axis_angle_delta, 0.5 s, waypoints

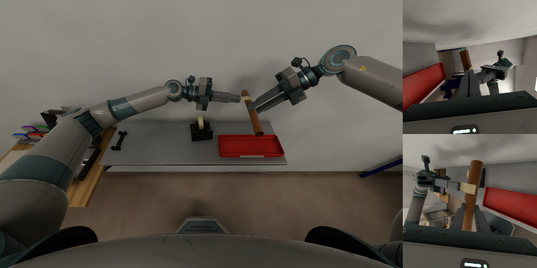R 537 -205 1148, -1 71 -70, 0 -70 -71, 27. L 592 -150 1159, 1 -99 -14, 0 -14 99, 2. Base. Head 0 52. Camera 132 -2 1507, 62 0 -79, 0 -100 0

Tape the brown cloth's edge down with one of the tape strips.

right position: 0.0 -0.3 0.0; rotation: 1.00 0.01 -0.01 22.9; gripper: 0.0
left position: 0.0 -1.7 -2.4; rotation: -1.00 0.03 -0.01 8.0; gripper: 0.0
base: 0.0 0.0 0.0
